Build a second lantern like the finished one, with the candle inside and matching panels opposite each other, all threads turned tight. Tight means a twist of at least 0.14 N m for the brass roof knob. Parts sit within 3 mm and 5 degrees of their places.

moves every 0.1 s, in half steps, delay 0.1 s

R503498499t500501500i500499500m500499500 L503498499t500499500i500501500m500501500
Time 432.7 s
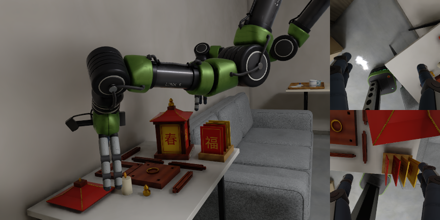C511 R534561564494600502531500595126t500425646i512574647m488574647e622506543 L461564402493600498470500595126t500575645i512426647m488426647e547514427

R510490507499498506500t500509500i500491500m500491500 L507504513501496498500t500491500i500509500m500509500
R516476520495494513500t500512500i500488500m500488500 L516512534501490494500t500488500i500512500m500512500
R531454539493490526500t500511500i500489500m500489500 L527524564503482486500t500489500i500511500m500511500
R545434556494486537500t500510499i500490499m500490499 L537534592503476481500t500489500i500511500m500511500
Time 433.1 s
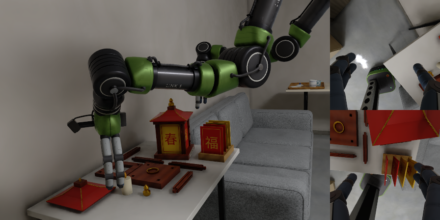C511 R536558567487599500529504596108t500436646i512562647m488562647e625508544 L462567406496600498465500594109t500564646i512438647m488438647e549515429

R559416568498484551500t500511500i500489500m500489500 L545544615505470478500t500489500i500511500m500511500
R567406574502484560500t500511500i500489500m500489500 L552550628507466479500t500489500i500511500m500511500
R571400574509486564500t500512500i500488500m500488500 L556550632506464480500t500489500i500511500m500511500
R573398571515488565500t500511500i500489500m500489500 L558550633508464481500t500489500i500511500m500511500
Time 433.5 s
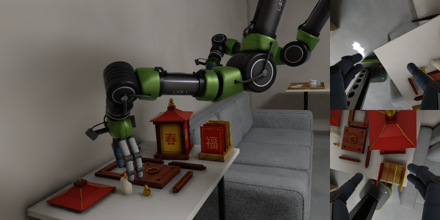C511 R545543579456590498517511598082t500450646i512549647m488549647e639515545 L471575427509600502448503585083t500551646i512450647m488450647e557520438

R568404564520492561500t500511500i500489500m500489500 L557550635507464483500t500489500i500511500m500511500
R560416553522494553500t500511500i500488500m500488500 L558552633508464486500t500489500i500511500m500511500
R548434542519498542500t500512500i500488500m500488500 L560550634508464489500t500489500i500512500m500512500
R538450531515500531500t500512500i500488500m500488500 L562550633510464490500t500488500i500512500m500512500
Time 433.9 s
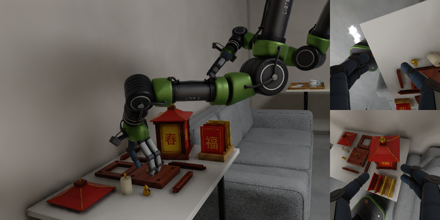C511 R555527589430571505511504599055t500463646i512535647m488535647e650519544 L480584450518598508432506573057t500537646i512464647m488464647e568523446

R525468520512500520500t500512500i500488500m500488500 L564548634513466493500t500488500i500512500m500512500
R515482510t500513500i500487500m500487500 L565550632514466494500t500495499i500504499m500504499
R507492504503500504500t500513500i500487500m500487500 L565550628515468497500t500485495i500512497m500512497
Rt500505499i500496499m500496499 L565554624517470498500t500495499i500503499m500503499
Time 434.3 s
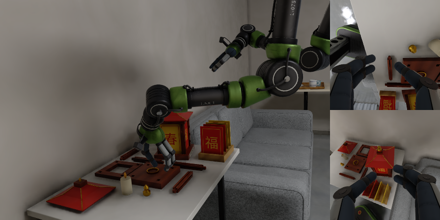C511 R557523592424564508511500599025t500479646i512521647m488521647e653520543 L491592474519596519419505558034t500526645i512474646m488474646e580525449

Rt500515494i500488496m500488496 L560560609516476500500t500486496i500511498m500511498
Rt500505498i500496499m500496499 L550564588513480500500t500503502i500499501m500499501
R502500496t500514495i500489497m500489497 L534562559511488501500t500495499i500505499m500505499
Rt500496503i500502502m500502502 L520556531t500507503i500496502m500496502
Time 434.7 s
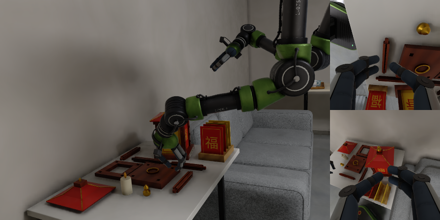C511 R558523592424564508511500599006t500489642i512512645m488512645e653520543 L500603490517594529412501547022t500519644i512480645m488480645e587526449

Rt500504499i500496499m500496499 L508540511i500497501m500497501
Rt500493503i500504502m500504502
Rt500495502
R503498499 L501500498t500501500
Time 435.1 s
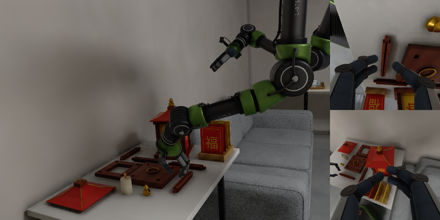C511 R557523592424564508511500599009t500487644i512513646m488513646e653520543 L500608492516594530412500547029t500524646i512477646m488477646e586525449

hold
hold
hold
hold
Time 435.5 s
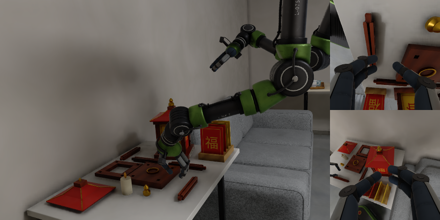C511 R557523592424564508511500599013t500484645i512514646m488514646e653520543 L500608492516594530412500547030t500524646i512477646m488477646e586525449

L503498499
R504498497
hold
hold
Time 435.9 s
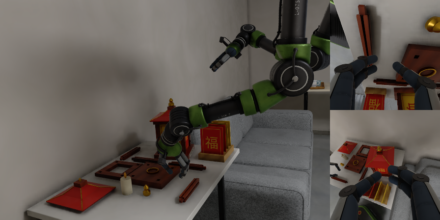C511 R558523592424564508511500599013t500484645i512514646m488514646e653520543 L500608492516594530412500547030t500524646i512477646m488477646e586526449

hold
R503498499 L504496493
L509492471500498500500
L516486445
L524480417500496500500
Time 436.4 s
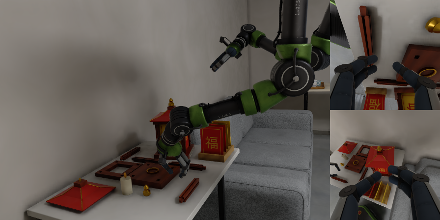C511 R558523592424564508511500599013t500484645i512514646m488514646e653520543 L501608489516594530411500546030t500524646i512477646m488477646e588525448

L529480404
L524498422
L514518453500498500500
L506522480
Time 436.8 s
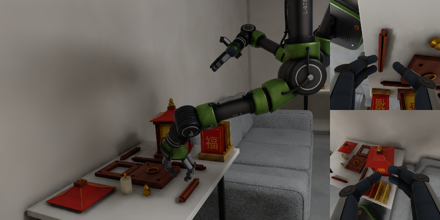C511 R558523592424564508511500599013t500484645i512514646m488514646e653520543 L505606475515594531411500545030t500524646i512477646m488477646e594525449

hold
hold
hold
hold
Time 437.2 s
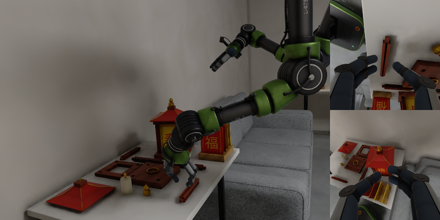C511 R557523592424564508511500599013t500484645i512514646m488514646e653520543 L505608474515594531410500544030t500524646i512477646m488477646e593525449

L503510499t500499500
L502524501500502500500t500495499i500503500m500503500
L502540501t500499500i500501500m500501500
L500550500t500495498i500504499m500504499
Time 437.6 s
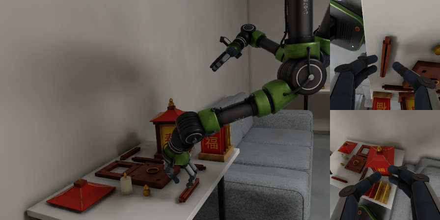C511 R558523592424564508511500599013t500484645i512514646m488514646e653520543 L505611474515594531411500545027t500522645i512478646m488478646e592525449

L503552499t500501500i500500501m500500501
L501546498
L503536499i500499500m500499500
L503526499
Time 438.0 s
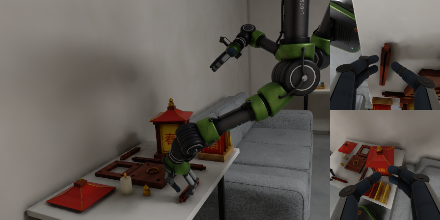C511 R558523592424564508511500599013t500484645i512514646m488514646e653520543 L505619474516594531411500545026t500522645i512479647m488479647e588526449

L503514499
L501506498
hold
hold
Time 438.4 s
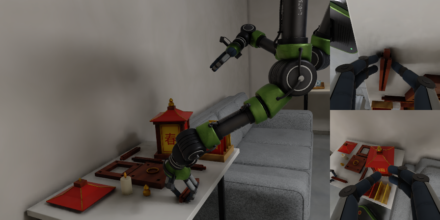C511 R558523592424564508511500599013t500484645i512514646m488514646e653520543 L505622474516594531411500545026t500522645i512479646m488479646e587525449

Lt500497500i500503500m500503500
Lt500496500m500504500
Lt500496500i500504500
Lt500496500i500504500m500504500
L502500501t500496500m500504500
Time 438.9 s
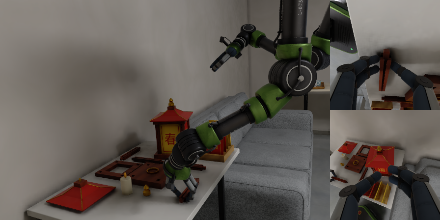C511 R558523592424564508511500599013t500484645i512514646m488514646e653520543 L505622474516594530411500545018t500518645i512482646m488483647e587526449

Lt500498500i500504500m500499500
Lt500499500i500499500m500501500
Lt500491496i500506498m500508497
Lt500481491i500513495m500516494
Lt500475487i500519492m500521491
Lt500477488i500519492
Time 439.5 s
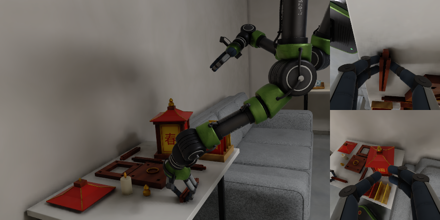C511 R558523592424564508511500599013t500484645i512514646m488514646e653520543 L505622474516594530411500545014t500515644i512483646m488484646e587526449

Lt500478489
Lt500484493i500515495m500517494
Lt500486494i500514495m500515494
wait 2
L501480498
L500458500501502503500
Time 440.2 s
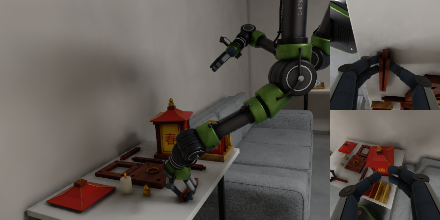C511 R558523592424564508511500599013t500484645i512514646m488514646e653520543 L505622474516594530411500545014t500515644i512483646m488483646e587526449

L490436510499512511500
L477424522500526521500
L461422536498542533500t500483493i500515494m500517493
L449426545499554545500t500481491i500517493m500519492
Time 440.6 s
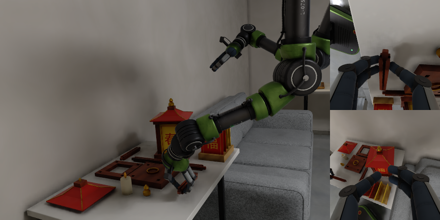C511 R558523592424564508511500599013t500484645i512514646m488514646e653520543 L503612476511595529415494553014t500515644i512483646m488483646e591525449

L442432553498558551500t500478490i500519492m500521491
L439436554498558555500
L441440555496556559500
L441440555496554562500
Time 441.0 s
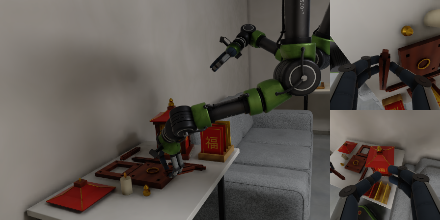C511 R558523592424564508511500599013t500484645i512514646m488514646e653520543 L492600485491596526443474578014t500514644i512484645m488484646e589525448

L443442556496552563500
L441442555495550565500
L441444555494546567500
L443446556493544569500
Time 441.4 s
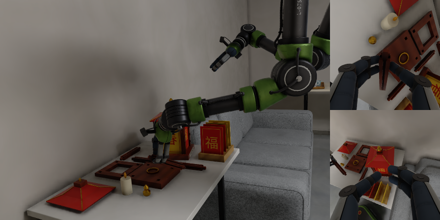C511 R558523592424564508511500599013t500484645i512514646m488514646e653520543 L481591495465589529482463591014t500514644i512484645m488484646e586525449

L446450555491542572500
L446450555488538573500
L447454556487534575500
L447458556485532574500
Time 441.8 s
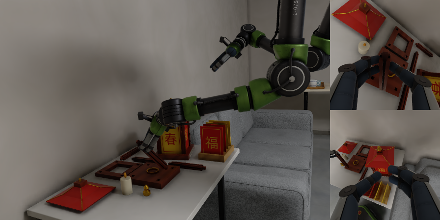C511 R558523592424564508511500599013t500484645i512514646m488514646e653520543 L471582505439570536519469593014t500514644i512484645m488484646e582525450

L450468555485528574500
L454476552486524569500
L466496543486518556500
L476514528489512542500t500484493i500515494m500517493
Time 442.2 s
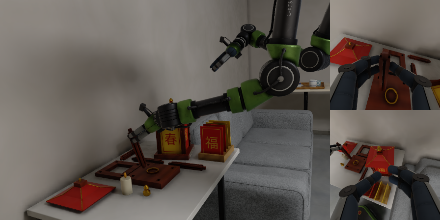C511 R558523592424564508511500599013t500484645i512514646m488514646e653520543 L461576514421544542543490590014t500514644i512484645m488484646e576525452

L489528517494508524500t500486495i500513495m500515494
L497534505
L500524500
hold
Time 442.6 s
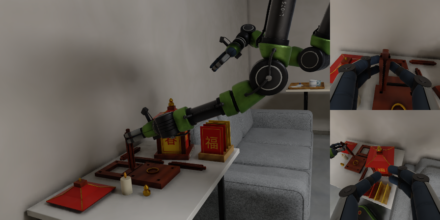C511 R558523592424564508511500599013t500484645i512514646m488514646e653520543 L459581518417534545547500588014t500515645i512484645m488484646e571524454

hold
hold
hold
L502502501497498501500
L502506501496498500500
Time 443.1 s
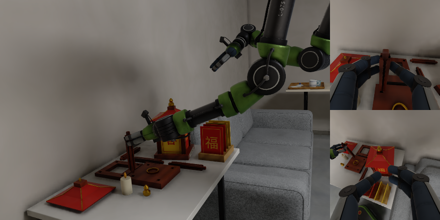C511 R558523592424564508511500599013t500484645i512514646m488514646e653520543 L459582517417534544547500588014t500515645i512484645m488484646e570524454

L502508501496498500500
L502510501496498500500
L502510501
L502512501
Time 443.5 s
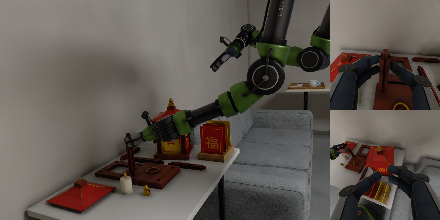C511 R558523592424564508511500599013t500484645i512514646m488514646e653520543 L459584518417535542546503589014t500515645i512484645m488484646e570524454

L502512501
L503512499
L503512499
L503512499
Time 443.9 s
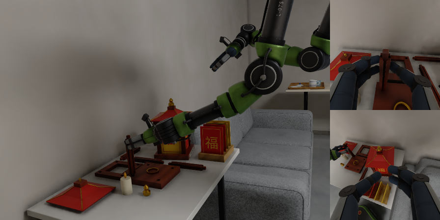C511 R558523592424564508511500599013t500484645i512514646m488514646e653520543 L459586518416535542546503589014t500515645i512484645m488484646e569523455

L503512499
L503510499
L503508499
hold
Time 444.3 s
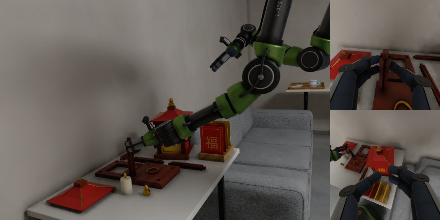C511 R558523592424564508511500599013t500484645i512514646m488514646e653520543 L458588518416535542546503589014t500515645i512484645m488484646e567523455

Lt500483492i500515494m500517493
Lt500480491i500517493m500519492
Lt500478489i500519492m500521491
hold
L501498498500500500500
Lt500479490
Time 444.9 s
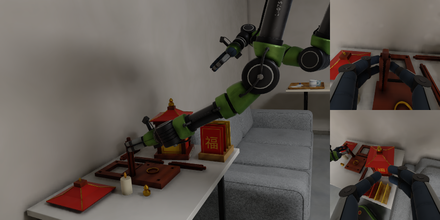C511 R558523592424564508511500599013t500484645i512514646m488514646e653520543 L458588518416535542546503589014t500515644i512484645m488484646e567523455

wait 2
Lt500487495i500512496m500513495
Lt500498499i500502499m500502499
Lt500501500i500499500m500499500
Lt500502500i500497500m500497500
Lt500503500i500497500m500497500
Lt500507500i500494500m500494500
Lt500507500m500494500
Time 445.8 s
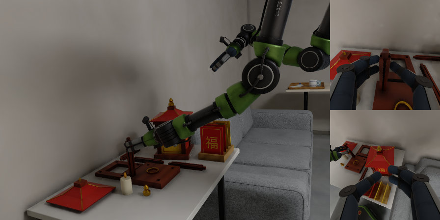C511 R558523592424564508511500599013t500484645i512514646m488514646e653520543 L458588518416535542546503589021t500519645i512481646m488481646e567523455

Lt500506501i500496501
L503498499
hold
Li500499500
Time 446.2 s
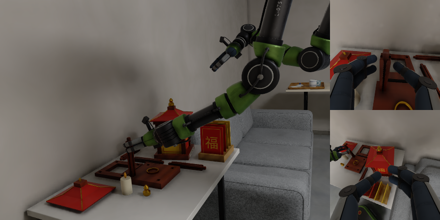C511 R558523592424564508511500599013t500484645i512514646m488514646e653520543 L458589518416535542546503589033t500526646i512475646m488475646e567523455

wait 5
L514492494t500504500i500496500m500496500
L527486487t500513500i500488500m500487500
L543476480t500516500i500485500m500484500
L545472472499500497500
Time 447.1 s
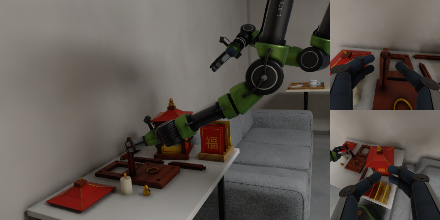C511 R557523592424564508511500599013t500484645i512514646m488514646e653520543 L462587516416535542546503589053t500536646i512466647m488466646e572524454

L529486454496500486500
L505506435490498472500
L474530418482496454500
L451546410476490439500
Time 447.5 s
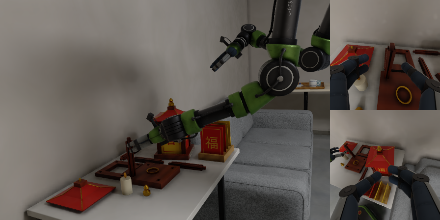C511 R558523592424564508511500599013t500484645i512514646m488514646e653520543 L464587507422548540546501589066t500542646i512460646m488459646e576525451

L439550420474484438500
L441546437476482447500
L461540463484486466500
L483534482
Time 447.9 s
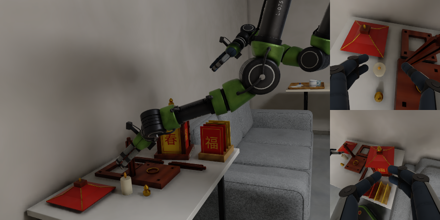C511 R557523592424564508511500599013t500484645i512514646m488514646e653520543 L454596495439575526538499592066t500542646i512460646m488459646e561522452

L498524495497496494500
hold
hold
hold
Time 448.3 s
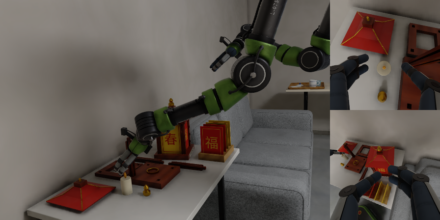C511 R558523592424564508511500599013t500484645i512514646m488514646e653520543 L454600494441577524537500593066t500542646i512460646m488459646e559521453

hold
L502508501500494500500t500496500i500504500m500504500
L502516501499488502500t500495500i500505500m500505500
L504530502499480502500t500495500i500505500
